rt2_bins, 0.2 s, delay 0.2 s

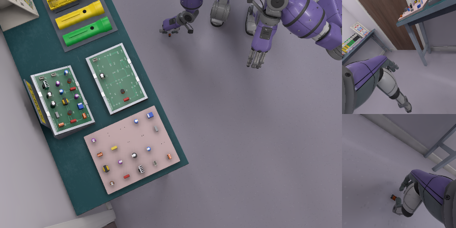R 198 -348 27, 0 -1 -100, 26 -97 1, 12, tips 17 28 107, 18 66 108, 6 44 74, -10 41 66. L 502 19 744, 0 0 -100, -100 0 0, 96, tips 15 12 123, 21 -106 124, 4 -106 125, -13 -107 122. Base. Camera 1072 -182 2048, -20 -3 -98, -22 98 2

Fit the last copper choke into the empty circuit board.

0 128 128 119 128 128 128 225 128 128 128 128 128 128 128 128 128 128 128 128 128 128 128 128 128 128 0 128 128 128 128 128 128 128 128 128 128 128 128 128 128 128
